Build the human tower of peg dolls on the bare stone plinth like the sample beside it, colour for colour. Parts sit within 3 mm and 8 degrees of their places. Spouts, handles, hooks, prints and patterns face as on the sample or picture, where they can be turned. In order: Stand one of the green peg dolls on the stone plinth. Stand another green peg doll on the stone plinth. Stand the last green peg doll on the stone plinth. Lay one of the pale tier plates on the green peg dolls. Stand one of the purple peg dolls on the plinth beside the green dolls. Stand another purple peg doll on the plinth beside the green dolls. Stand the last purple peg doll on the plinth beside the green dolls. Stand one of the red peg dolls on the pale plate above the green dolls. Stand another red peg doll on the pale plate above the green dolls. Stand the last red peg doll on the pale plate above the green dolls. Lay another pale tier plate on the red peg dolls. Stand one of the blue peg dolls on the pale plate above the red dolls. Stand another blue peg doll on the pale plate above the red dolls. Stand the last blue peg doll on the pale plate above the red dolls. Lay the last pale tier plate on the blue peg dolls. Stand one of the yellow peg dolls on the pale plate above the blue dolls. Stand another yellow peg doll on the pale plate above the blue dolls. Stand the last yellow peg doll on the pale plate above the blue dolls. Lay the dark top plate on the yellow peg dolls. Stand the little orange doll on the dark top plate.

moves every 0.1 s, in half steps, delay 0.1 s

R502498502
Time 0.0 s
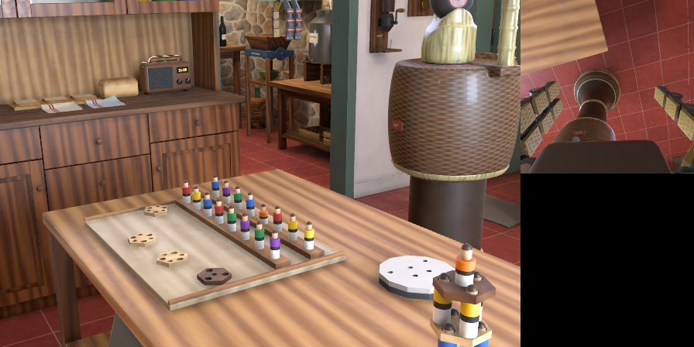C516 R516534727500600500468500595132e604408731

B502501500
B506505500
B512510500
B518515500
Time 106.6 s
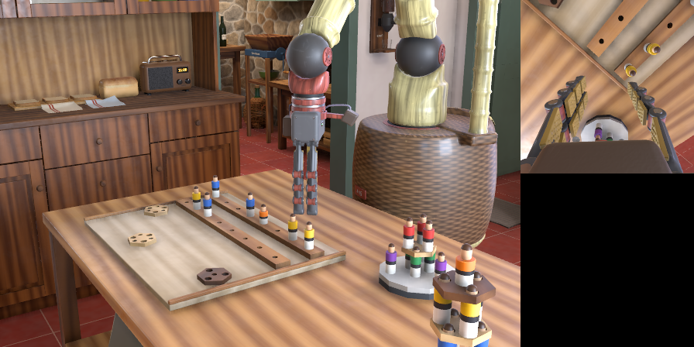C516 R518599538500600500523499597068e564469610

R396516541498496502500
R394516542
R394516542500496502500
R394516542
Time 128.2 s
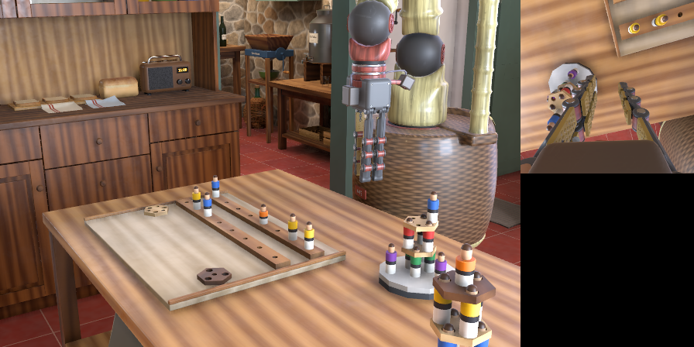C516 R547585543500600500469500595034e582454621

R414520568
R413518566
R411520567
R412520569
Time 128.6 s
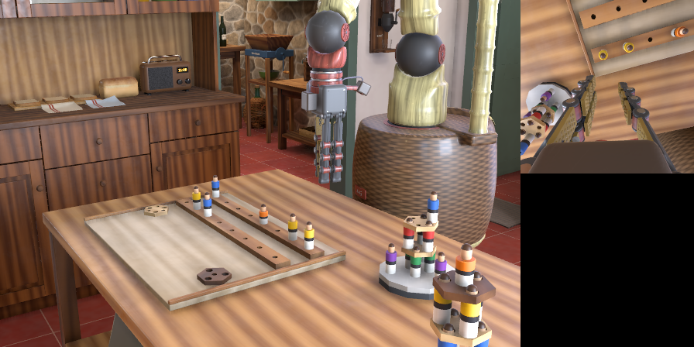C516 R528590556500600500469500595034e574455625

R412520569
R411518567
R411518567500500500500
R411518567
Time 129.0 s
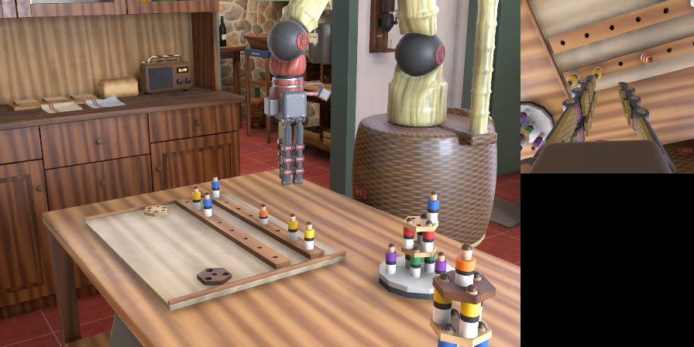C516 R509595570500600500469500595034e564458629

R411520567
R414520568
R413520566
R413520566
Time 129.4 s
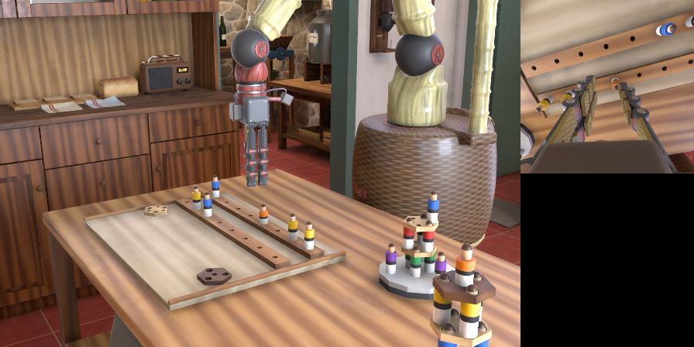C516 R491599583501600500469501595034e553462633

R411522567
R416522562
R429520555
R447516541
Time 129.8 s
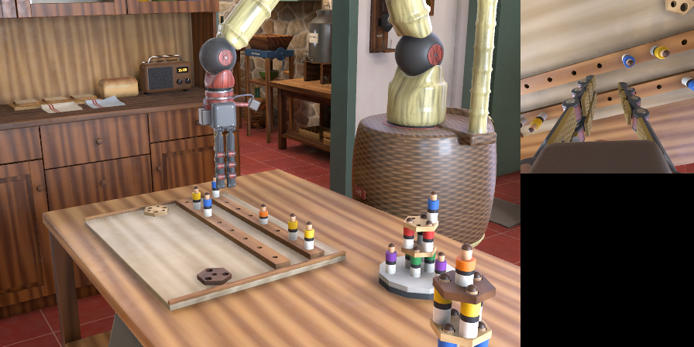C516 R473604596501600500469501595034e542468637

R469512527
R484506513
hold
hold
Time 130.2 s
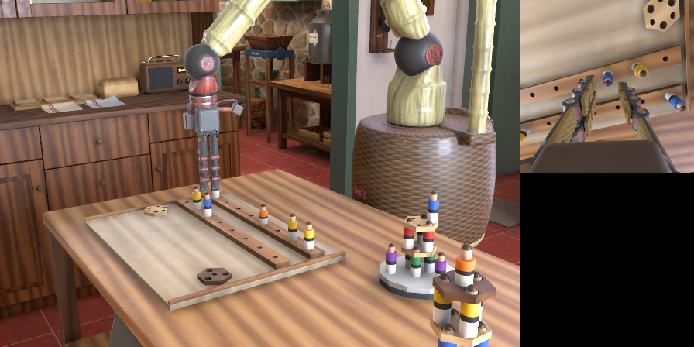C516 R465608602501600500469500595034e537471639

hold
R503504504
R501514504
R501528504
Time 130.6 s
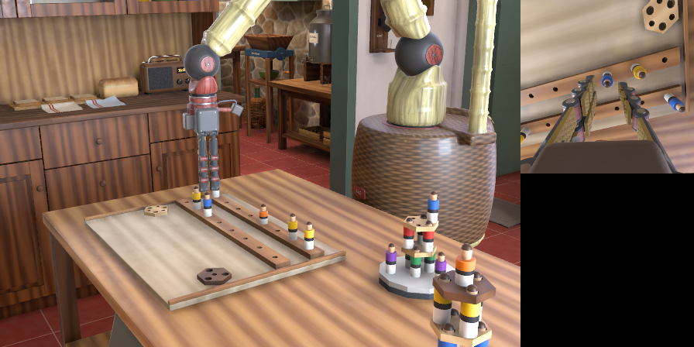C516 R464608602500600500469500595034e537472639

R500536502
R502538502
R502532502500500500466
R500522502
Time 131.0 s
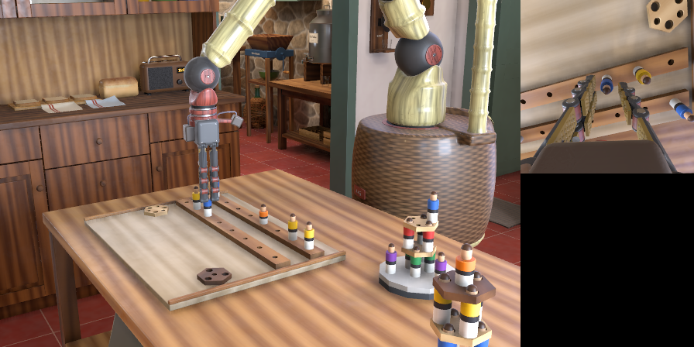C516 R464616602501600500469500595034e534476638

R503514504
hold
R500498502
R500496502
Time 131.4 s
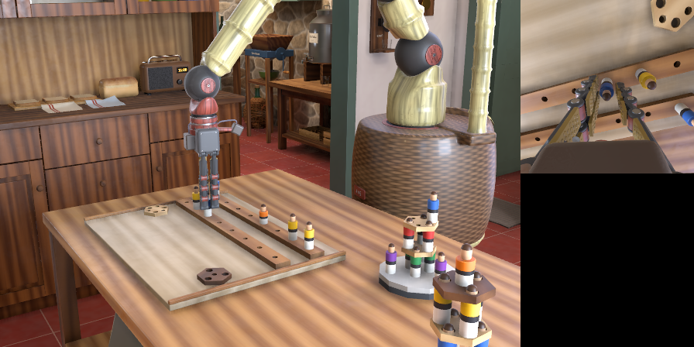C516 R464620602501600500469500595022e532478637

hold
hold
hold
R500486502
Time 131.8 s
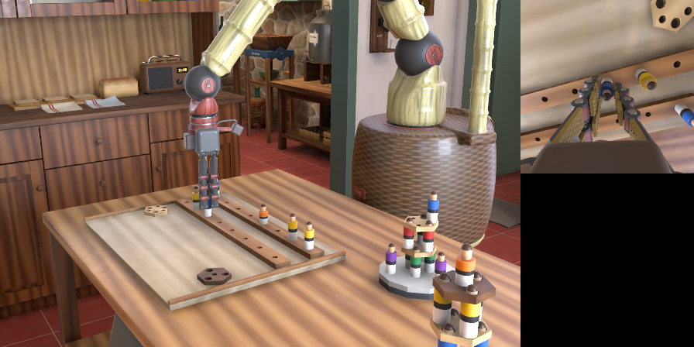C516 R464620602500600500469500595018e532478637

R504476501
R513464493
R527460482
R548454464
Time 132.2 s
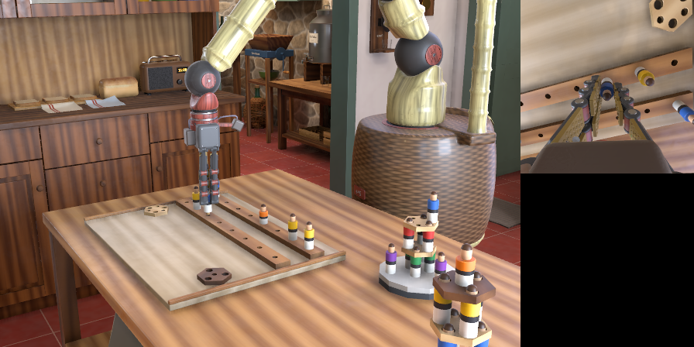C516 R465616602500600500469500595018e534476637

R567454448
R579456437
R583458434
R583462436
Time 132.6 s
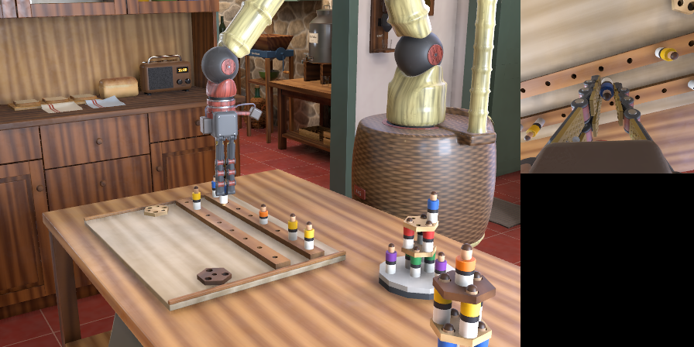C516 R477607592500600500468499595018e544468634

R583464436
R585466434
R584464432
R584464432
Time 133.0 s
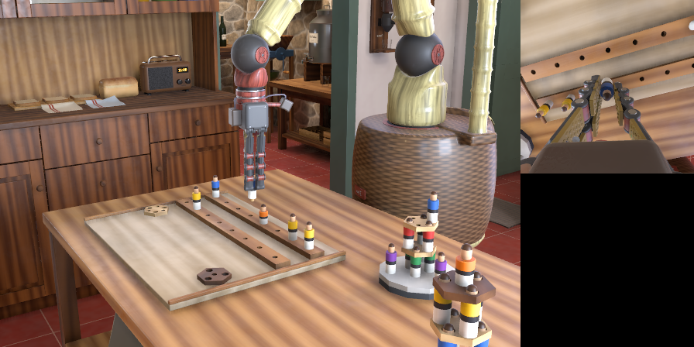C516 R494600578500600501469499595018e555462630

R585464434
R587466436
R585466434
R584464432
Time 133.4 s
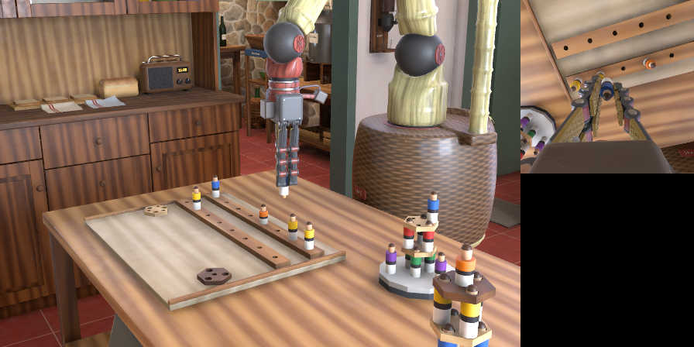C516 R512594564499600501469499595018e565459626

R584464432
R584464432
R585466434
R585466434
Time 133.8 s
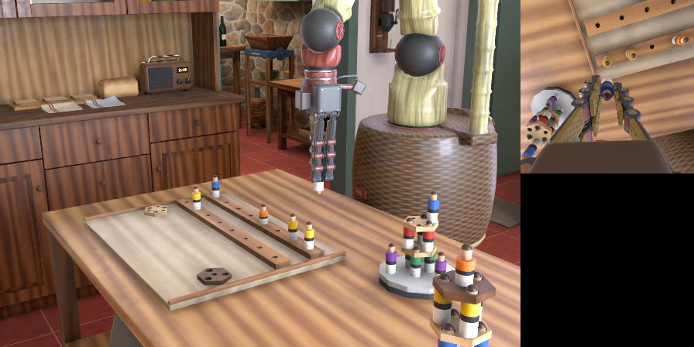C516 R529587549499600501469499595018e574456622

R585466434
R585466434
R585466434
R584466432498500500500
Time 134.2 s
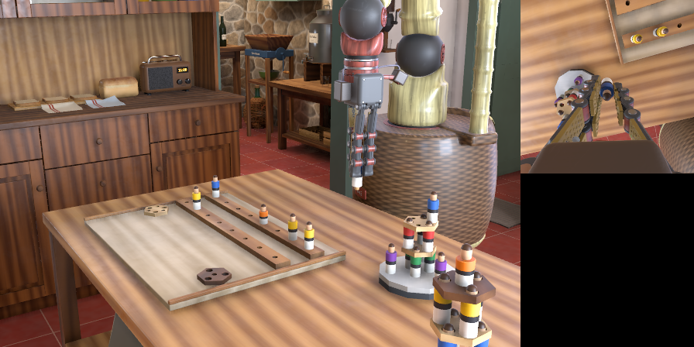C516 R547581535499600501469499595018e582456617

R583468434
R575474444
R562478453
R545488469
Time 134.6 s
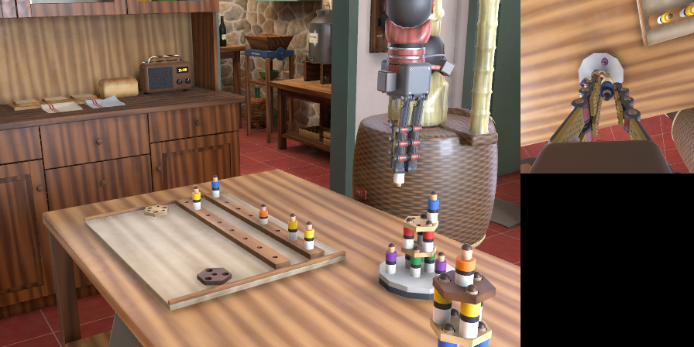C516 R563575521499600500469499595018e589457611

R527494480
R513496493
hold
hold
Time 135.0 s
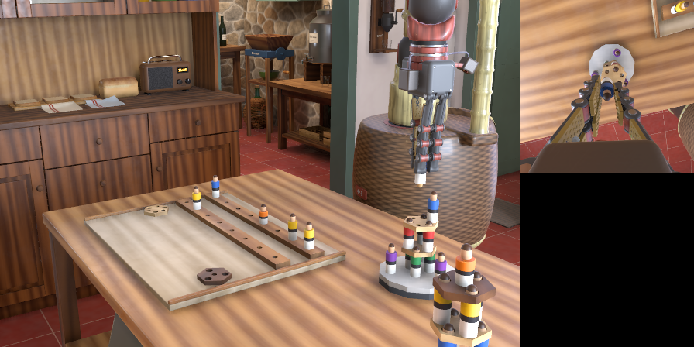C516 R570574516499600500469499595018e591458609

hold
R500508502
R502522502
R503544504
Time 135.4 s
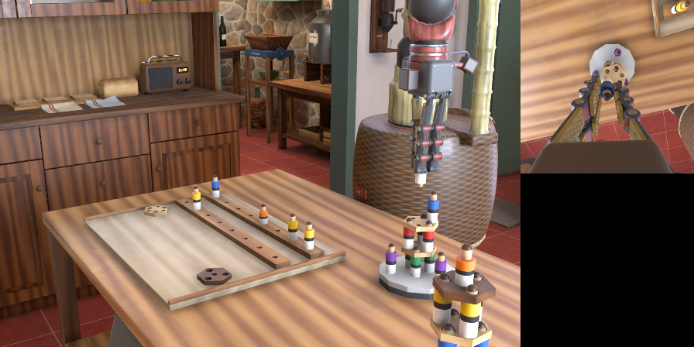C516 R570575516499600500469500595018e591459608

R503558504500500500500
R501566506
R501560504
R501542504
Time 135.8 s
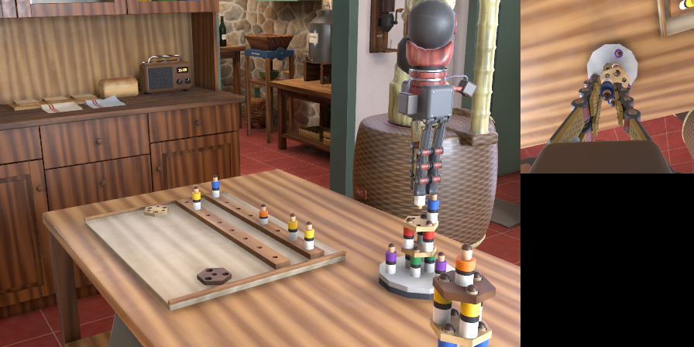C516 R570586516499600501469499595018e590463604

R503524504
R503514504
R501510504
R501504504
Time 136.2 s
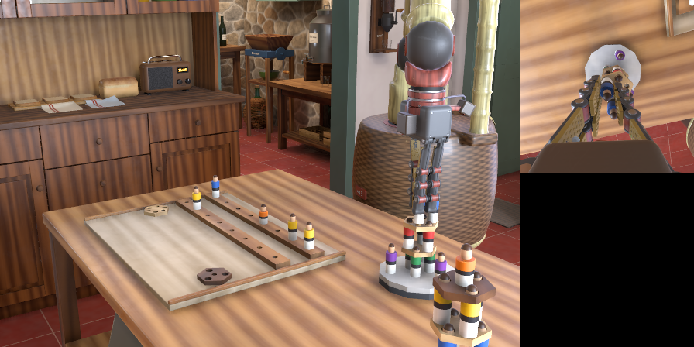C516 R570594516499600500469499595018e590466602

hold
hold
hold
R500496502500500500510
hold
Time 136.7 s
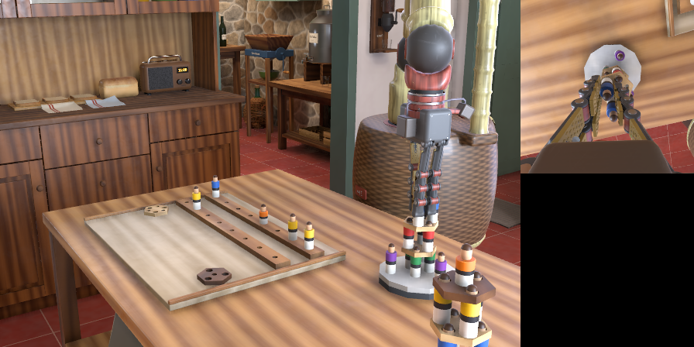C516 R570595516499600500469499595018e590466601

hold
hold
hold
hold
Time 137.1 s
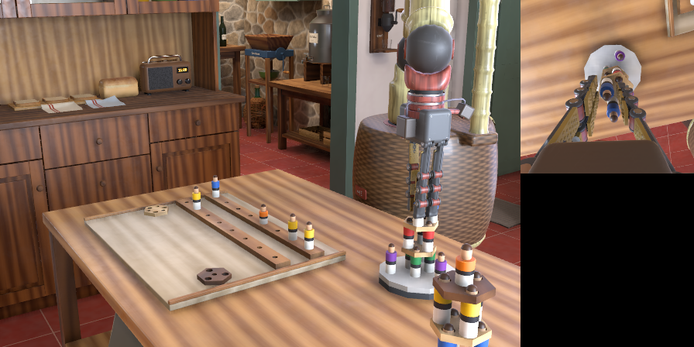C516 R570595516499600501469499595028e589467601

R503490504
R503478504
R500462502
R501446504
R495444513500498500506
